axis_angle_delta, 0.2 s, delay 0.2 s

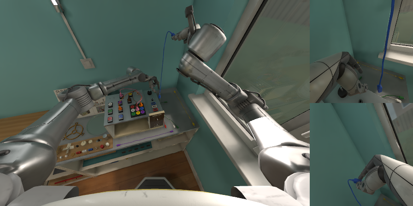R 679 -99 1480, 72 58 -39, 67 -72 16, 1, tips 16 38 134, 17 62 136, 7 48 69, -11 47 61. L 755 -15 1092, -24 -42 -87, -87 50 0, 22, tips 14 -24 134, 16 -77 135, 7 -47 80, -11 -43 71. Base. Head 0 49. Camera 136 0 1636, 66 0 -75, 0 -100 0

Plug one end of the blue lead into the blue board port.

right position: 0.0 0.0 0.0; gripper: 0.0; thumb: 0.2 0.7 -0.2; index: 0.1 -0.7 -0.2; middle: 0.0 0.0 0.0; ring: 0.0 -0.1 -0.1
left position: 0.0 0.0 0.0; gripper: 2.1; thumb: 0.0 0.0 0.0; index: 0.0 0.0 0.0; middle: 0.0 0.0 0.0; ring: 0.0 0.0 0.0
base: 0.0 0.0 0.0
head: -0.1 0.0
